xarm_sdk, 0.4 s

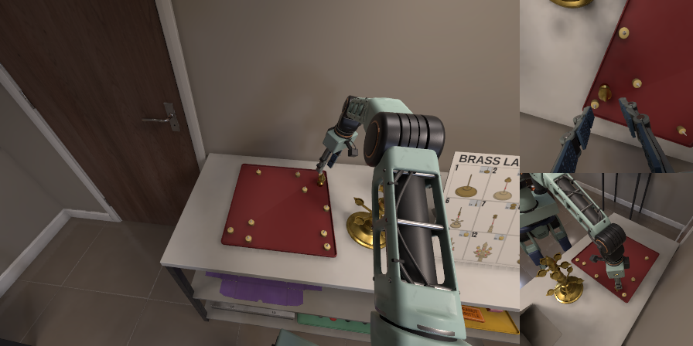R 709 170 121, 11 14 -98, -81 59 0, 49. Camera -5 166 727, 66 27 -70, 38 -93 0
arm.set_servo_cartesian([708.6, 169.9, 120.6, -179.9, 10.1, -126.2])
arm.set_gripper_position(304)

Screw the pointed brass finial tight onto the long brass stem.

arm.set_servo_cartesian([708.8, 170.1, 113.4, -180.0, 10.3, -126.4])
